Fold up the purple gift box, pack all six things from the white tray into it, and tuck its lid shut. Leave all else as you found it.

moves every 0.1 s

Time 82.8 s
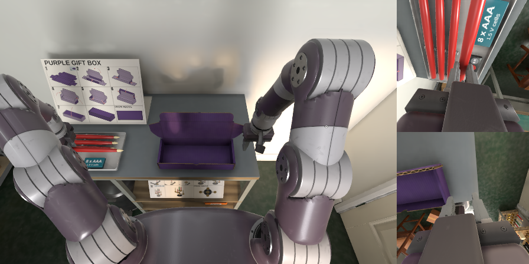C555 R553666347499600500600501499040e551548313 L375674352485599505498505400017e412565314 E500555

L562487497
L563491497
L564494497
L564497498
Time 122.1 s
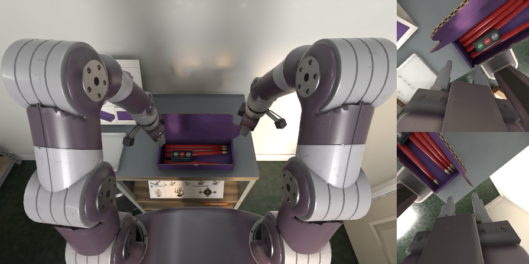C555 R546649359500599515541486590040e547542302 L462653351501599515563511423048e458541301 E500555

R490494524501462494500 L485486531500540507492
R494496515501476496500 L486488532500540508500
L488488531501537507500
L492492518501522504500
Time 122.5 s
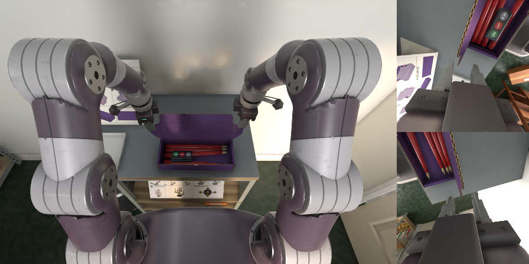C555 R543648366500599515505485599040e546544305 L456648365500599515510515402040e455544306 E500555

R500499498 L497496506501508502500
hold
hold
R501511498 L501512497500500500500
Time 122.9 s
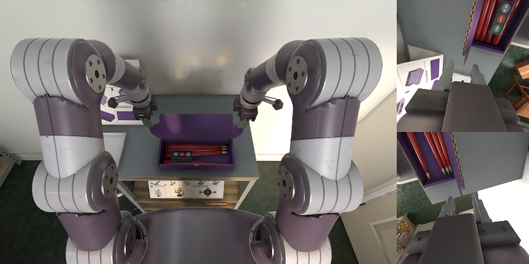C555 R543647366500599516506484599040e546544305 L456647367500599515502515401040e455544307 E500555

R502523496500499500496 L502524495500501500496
R502529491 L502528491
R501526487500500500461 L501525486500501500461
R500515489 L500515488
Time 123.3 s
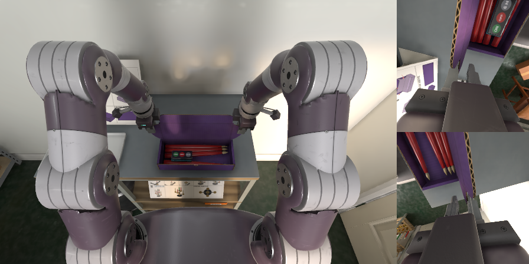C555 R544659362500599515505485599007e546547309 L456658363500599515501515401007e455548310 E500555

hold
R500502499
R500502500499502500500 L500502500500497499500
R499503496499516502500 L501503496500484497500
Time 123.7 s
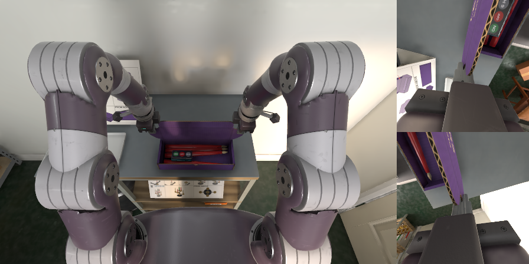C555 R544659362500599516506485599002e546548311 L456659363500599516502516401002e455548311 E500555

R498503492500531505500 L502503492500469495500
R496504491500538506500 L503504490499462494500
R495503491499539506500 L505504491499461493500
R493503492498539506500 L506503491499461493500
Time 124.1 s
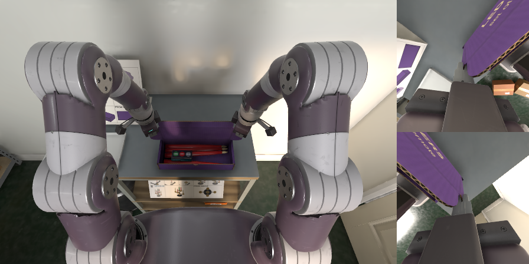C555 R543660358500599517554486583002e545547309 L457660359500599517551514415002e455547310 E500555

R492503493498539507500 L507503492498460493500
R491503494499539507500 L509503493498460493500
R491503495499539507500 L510503494499461493500
R490502496499539507500 L511502495499461493500
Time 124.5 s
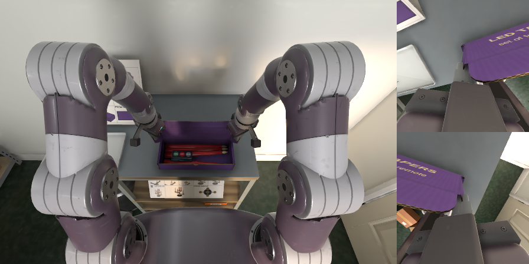C555 R540660356500599517591493540002e543546308 L460660357500599517590507457002e457546309 E500555

R489502498499539507500 L511502496498461493500
R489502499499539507500 L512502498498461493500
R489501501499539508500 L512502499499461493500
R490501502499539508500 L512501501499461492500
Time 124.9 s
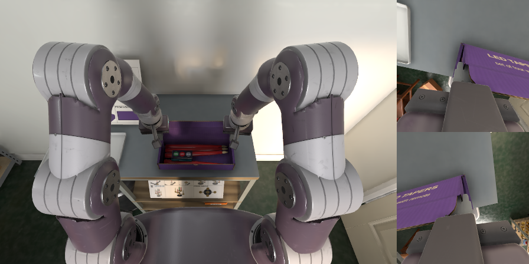C555 R535660355501599517599502483002e541546307 L464660356499599516599498514002e460546308 E500555

R490501503499538507500 L512501502499461492500
R491501505500539507500 L511501503499461493500
R492501505500534507500 L509501504500466494500
R499501501500507502500 L504502500500493498500
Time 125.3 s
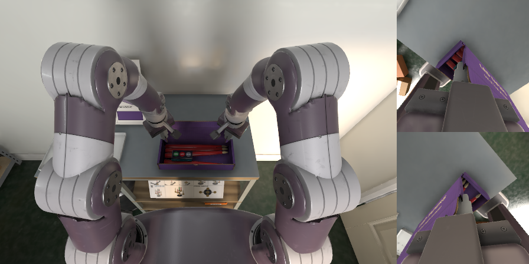C555 R532660357501599516575510435002e539547308 L468660357500599516577490563002e462547309 E500555

R505502497500478497500 L497502496500522503500
R508502495500464495500 L494502495499536505500
R509502496499463494540 L493502495499536506540
R506502498499476496540 L496502497499523504540
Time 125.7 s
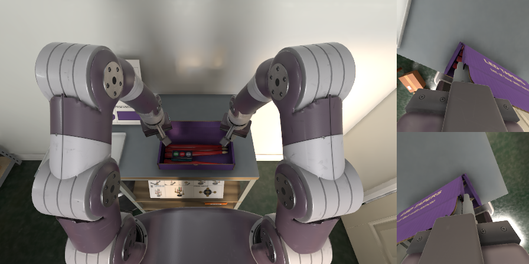C555 R534661355500599516596505471022e541547307 L465660356500599517596495527002e460546308 E500555

R503500499500491498530 L499502498498509502540
L500499499499502500521
hold
hold
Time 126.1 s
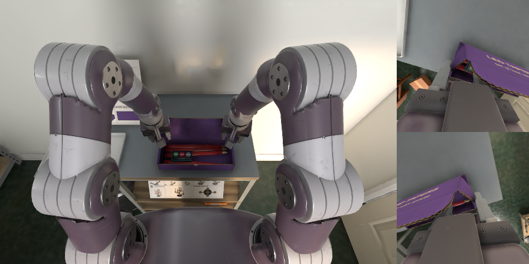C555 R535661355500599516598503479052e541547306 L465661355501599516598496519052e460547308 E500555

R500496500500501501504 L499496500500499500504
R505478501500506501500 L495478501500494499500
R512462502500513502506 L488462503500487498506
R527468506499520503500 L474468507499480497500
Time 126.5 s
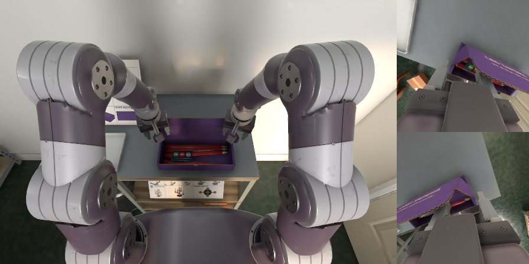C555 R537653355500599516595505470062e543543301 L463653356501599516596495528062e458543302 E500555

R539484515498524504500 L461484515498476496500
R535498530498520507500 L465498529498480493500
R524504538499513509500 L476504537498487492500
R513504525499506506500 L488504526499493495500
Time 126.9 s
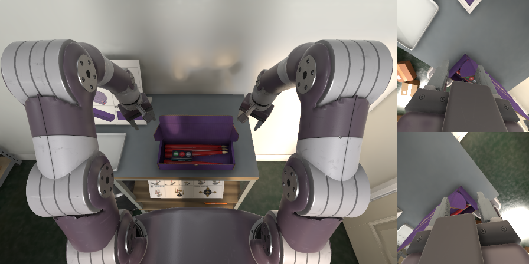C555 R550650366494599514582513445062e551545307 L450649367506599513584488553062e450546308 E500555

R505501508500502502500 L495501508
L499499497
L500498497501500500500
hold
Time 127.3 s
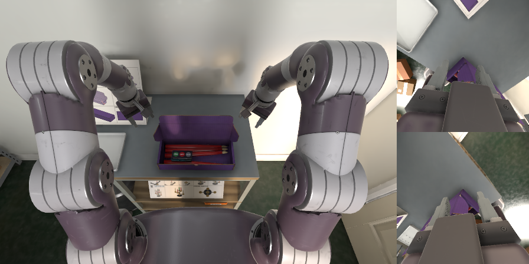C555 R552650368493599514581514443062e552546309 L449649369507599514582486555062e449547310 E500555

hold
hold
L500500499
R500499499
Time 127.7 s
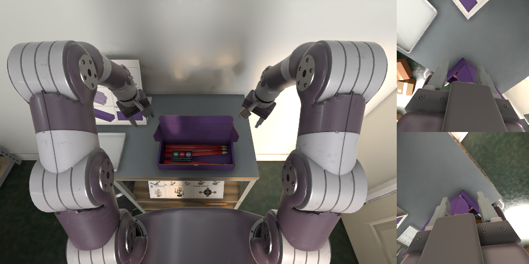C555 R552650368493599514581514443062e552547308 L449650369507599513582486555062e449547310 E500555

hold
hold
L500500500
hold
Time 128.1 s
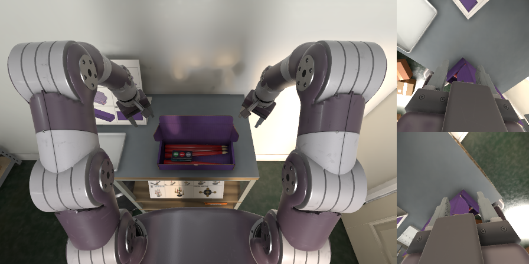C555 R552650368493599514581514443062e552547309 L448650369507599513582486555062e449547310 E500555

R494502497500500502500 L507502498500501498500
R481507495499499506500 L519507495499501494500
R475514494497499510500 L524514494496501489500
R479521495494499515500 L520521494494501485500
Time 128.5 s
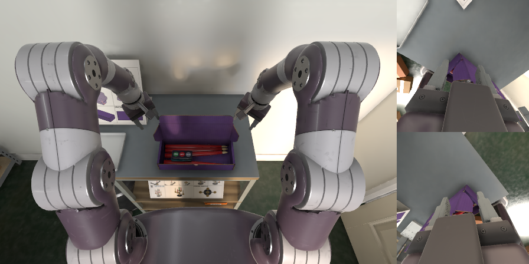C555 R545653367485598512580519443062e551548311 L455653368516598511582481555062e450549313 E500555

R482522494493498516500 L518522494493501484500
R481518493494499514500 L519518492494501487500
R479512489495500509492 L520512489495501491492
R479507485497500504500 L521506485496500496500
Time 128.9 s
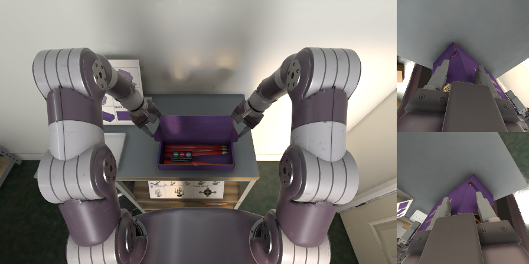C555 R537662364467594502576528442054e552555317 L463661365533594501578472556062e448556318 E500555

R482505481498500501500 L517505481
R490507478 L510506478
R495508480 L506508480
R498505490 L503505489
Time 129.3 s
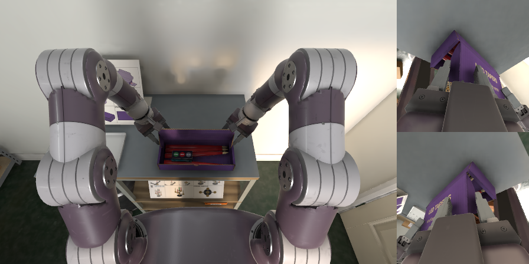C555 R532664357466594501576528442054e550554316 L468664358535594500577472557054e450554317 E500555

hold
hold
hold
hold
R500498498
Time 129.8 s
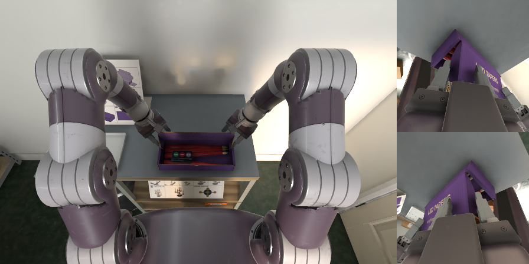C555 R532665356466594501576528442054e550554315 L468664357534594500577472557054e450554316 E500555

hold
hold
hold
R500505492 L501506493
R500512486 L501513487
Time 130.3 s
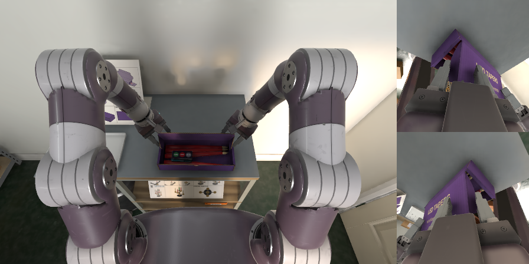C555 R532665355466594501576528441054e550554315 L468665356534594500577472557054e450554317 E500555

R500516485 L501517485500501500500
R501517486500500499510 L500517486500501501509
R505515487500500497500 L495515487500500504500
R510512486500500493512 L489512487500500507512
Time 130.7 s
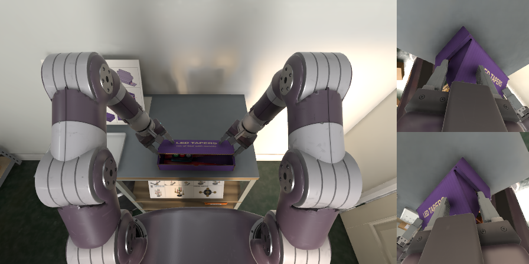C555 R532672349467595501577527442064e550556316 L467672350533595500578473556064e450557318 E500555

R515508486500500489500 L485509486500500511500
R516507486499500486500 L484508486500500514500
R512511488500500487500 L488511487500500513500
R506512491500500490500 L492513490500500511500
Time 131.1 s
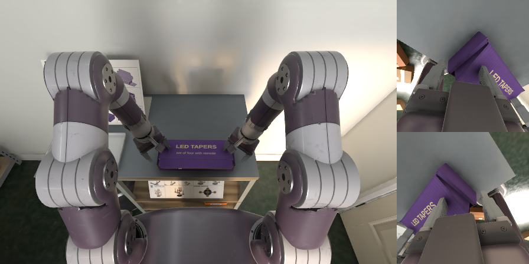C555 R538676344484599501580514442076e547556317 L461676346517599500581486557077e452556318 E500555

R502491501500500494500 L496492501
R500466512500498497492 L499468514500503502490
R496455512500487499500 L506465523503514500500
R490456509501475499491 L513474528507527499491
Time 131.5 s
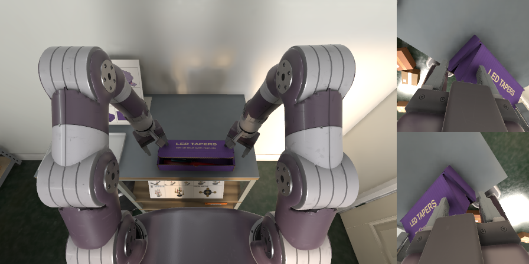C555 R538667347490599500585509448068e546549312 L462668350512599501586489549067e455552314 E500555

R486460506502467499500 L518483529509534497500
R484464504502463499490 L520488528510536497490
R482469501501462499500 L520491526511536497500
R479474498501462499490 L520491525511536496490
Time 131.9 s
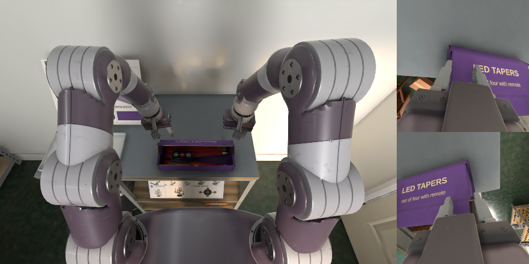C555 R532651349492600498600508497048e543543303 L470663362518598507598482498048e457552315 E500555

R475483494502463499500 L520495521510536496500
R472491492502463499490 L520500517510536496490
R470498490502463499500 L520505511511536496500
R469501489502463500491 L520510506511536496490
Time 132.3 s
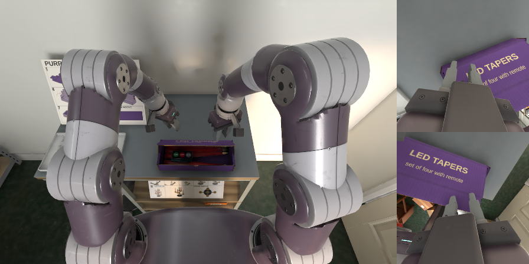C555 R520647347496600497586505551029e537542300 L479663370528596509581481445028e458556319 E500555

R469501488502463500500 L520513502511536496500
R470501488502463499490 L520515500510536497491
R470502488502464499500 L520516499510536497500
R469502489502464500491 L520517498510536496492
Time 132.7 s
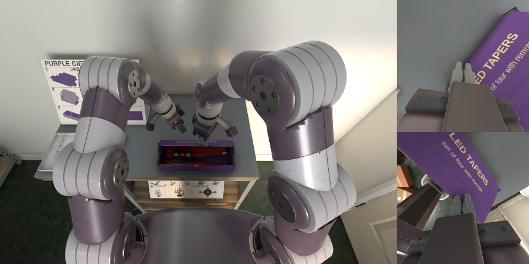C555 R507648342499600498546502589009e530542298 L487669371537593505539489409008e461563324 E500555

R468502489502463500500 L520523497510533496500
R469503489501466500500 L519530497509529497500
R480501493501479500500 L517537496505518498500
R493500497 L512537495502507499500
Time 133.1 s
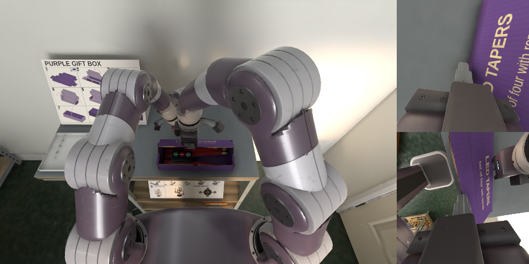C555 R496649338501600500502500600000e524544297 L495682370542591499499499400000e465575330 E500555

R500500499500499501500 L507523496
L502508498
hold
hold
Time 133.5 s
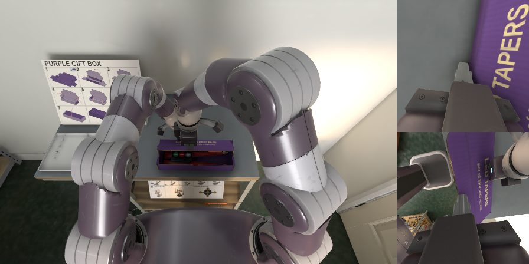C555 R495649338500600500501500600000e524544297 L497688369542591498498499400000e466579331 E500555

R499515491500501500500 L500501496
R498530482 L500501495
R498535477 L500501495
R499535478
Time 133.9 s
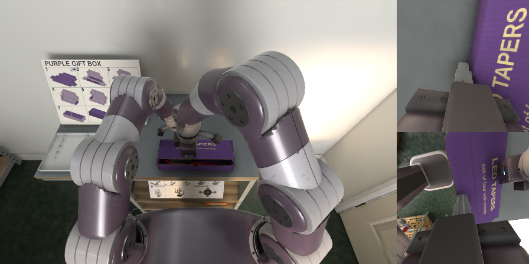C555 R495659332500600500502500600000e520547298 L497688368542591499498500400000e466579331 E500555

R500537482
R501539486
R501538491
R501536495
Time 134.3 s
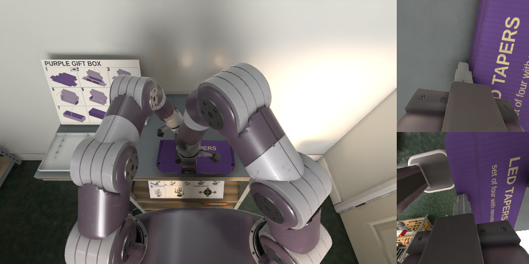C555 R495675327500600499502501600000e514555304 L497689368542591499498499400000e466579331 E500555

R501529500 L500499499
R501523505
R501521511
R501516511
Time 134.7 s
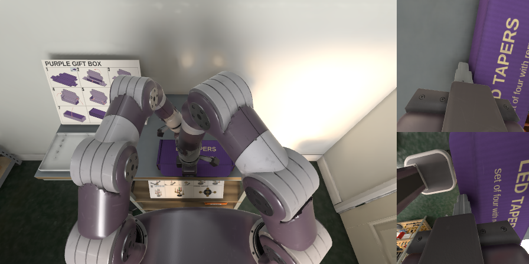C555 R495684329500600500501500600000e510562310 L497689368542591499498500400000e466579332 E500555

R500500493499501500500
R500486477497501500500
R501473477490500500500
R500462488484500500500
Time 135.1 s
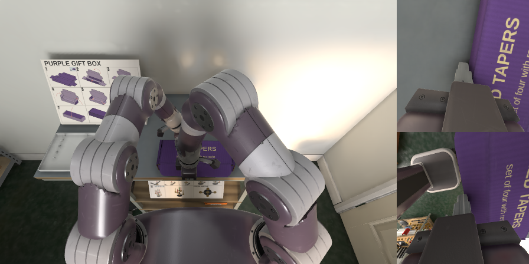C555 R495678322500600493502507600000e512557304 L497689368542591498498499400000e466579330 E500555

R499458499480500501500
R499461506481500501500
R500476506488500501500
R500490502495500500500
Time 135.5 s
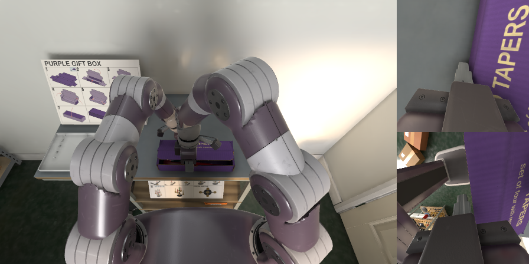C555 R495664323499595470502530595000e518554306 L497689368542591499498499400000e466579330 E500555

R500497499
hold
hold
hold
hold
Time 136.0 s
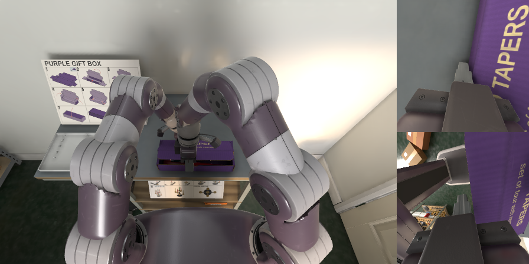C555 R495664324499595469502531595000e518554307 L497689368542591499498499400000e466579331 E500555

L501499498
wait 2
L500499499
hold
R500497502
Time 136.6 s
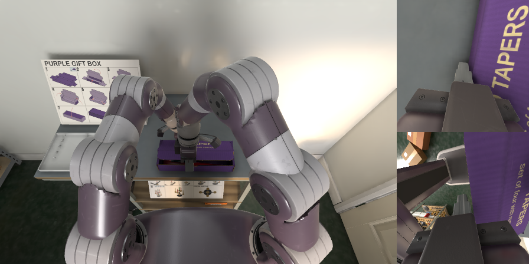C555 R495664324499595469502531595000e518554307 L497689367542591499498499400000e466579330 E500555

R500493507
R500495509
R500505508
R500514506
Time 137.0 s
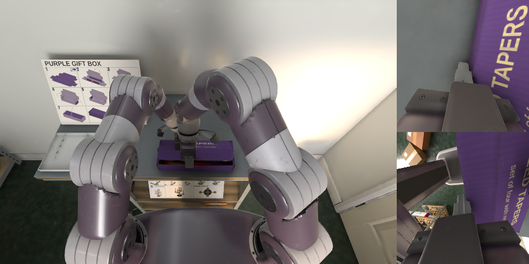C555 R495664327499595468502532595000e518555309 L497688368542591499498500400000e466579331 E500555

R500517507
R500518509502500501500
R500517511506499501500
R500515513510499500500
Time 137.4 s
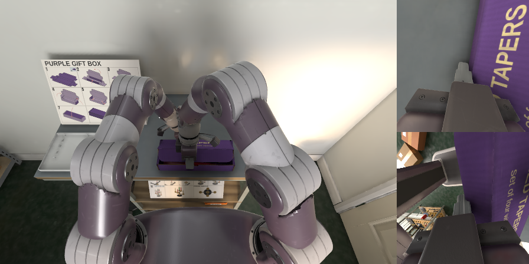C555 R495671330499596472502528596000e516559312 L497688368542591499498499400000e466579331 E500555

R500513514513500500500
R500510516515500500500
R500507517515500500500
R500506517515500500500
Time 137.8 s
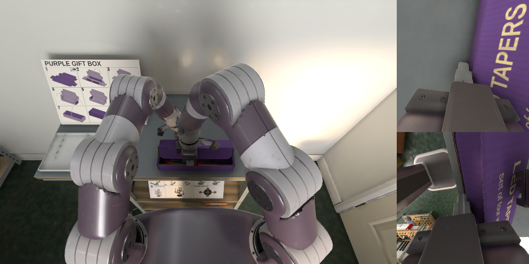C555 R495676336500600492502508600000e515559311 L497688368542591498498499400000e466579331 E500555

R501505517515500500500
R500500505511500500500
R500494483
R499484469
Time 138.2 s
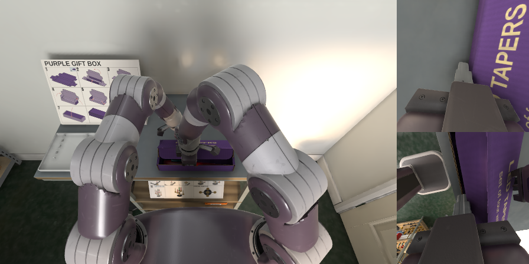C555 R495675334500600504502496600000e514557306 L497688368542591498498499400000e466579330 E500555

R499474466499500500500
R500464475498500500500e511472475 Le500501499
R500455488498500500500
R500458508497500500500
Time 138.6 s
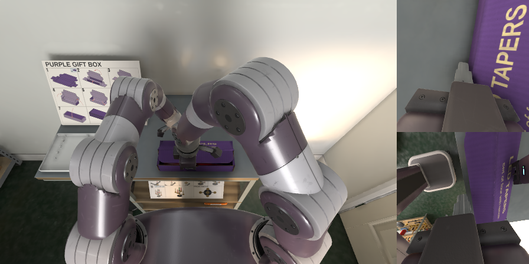C555 R494660327500600502502498600000e519547296 L497689368542591499498499400000e466580331 E500555

R501471529497500500500e509495499 Le501498503
R501485533
R501494519499500500500
hold
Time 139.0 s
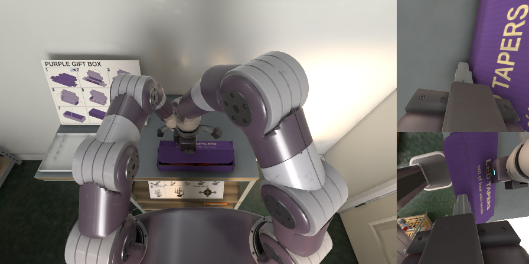C555 R495654337500600499502501600000e522546298 L497689367542591498498499400000e466579331 E500555

hold
hold
hold
R501509496507500496500e496506492
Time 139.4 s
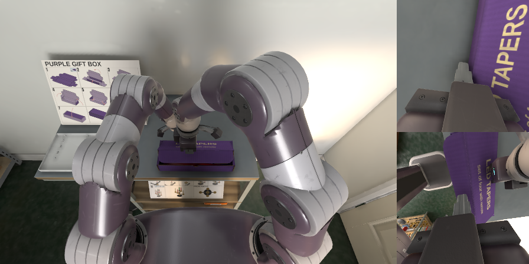C555 R495654337500600501502499600000e522546298 L497689368542591498498499400000e466579331 E500555

R501518492514501493500
R500522490517501493500
R500522492515500494500
R500526495509500496500
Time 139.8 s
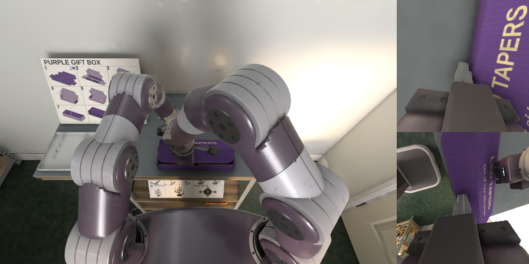C555 R495663334511597522501477597000e517548294 L497687368542591499498499400000e466577331 E500555

R500525500
R500521506
R500516509
R500514507
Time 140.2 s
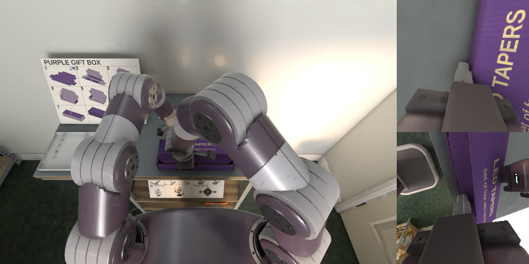C555 R495671336511597523501477597000e512554298 L497687368542591499498499400000e466578331 E500555

R500514503
R500514501
R500512499
R500507500
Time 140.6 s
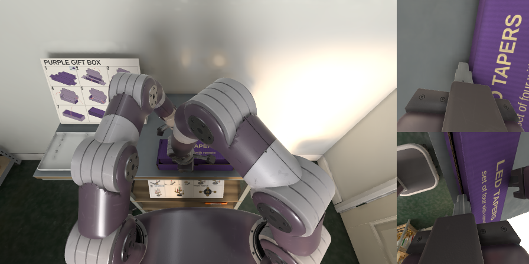C555 R495677335511597523501477597000e510558300 L497687368542591499498499400000e466578331 E500555

R500501499
R500495493498500501500
R500489487495500503500
R501479489491499504500
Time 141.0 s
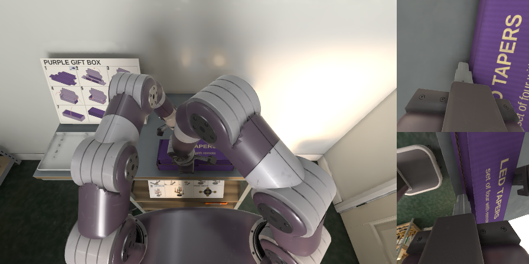C555 R495674331508598518501482598000e511556299 L497687368542591499498499400000e466578331 E500555

R502470496488499505500
R507471507487499506500
R510477515488499506500
R507487512492500504500
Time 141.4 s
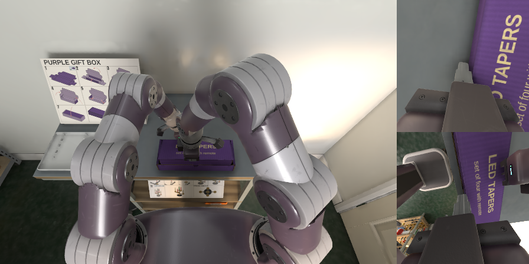C555 R498664335500600501501499600000e519549301 L497687368542591499498499400000e466578331 E500555

hold
hold
hold
hold
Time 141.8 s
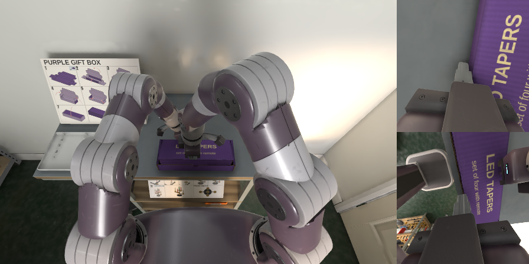C555 R498663336500600500501500600000e520549302 L497687368542591499498499400000e466577331 E500555

R504515505
R506529510
R505531508
R502525502
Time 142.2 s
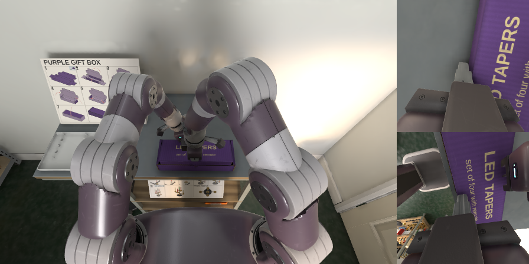C555 R499674338500600499501501600000e518555309 L497687367542591499498499400000e466577331 E500555

R501521500
R501517499
R501510499
hold
